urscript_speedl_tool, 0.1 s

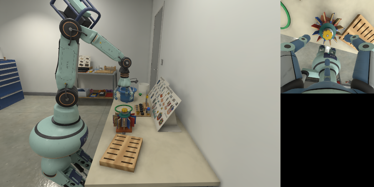R -98 352 919, 0 100 1, -16 1 -99, 100, tips 0 -58 147, 50 29 146, -50 29 147. Base. Camera 612, 2 33 95, 100 -5 0

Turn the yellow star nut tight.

halt
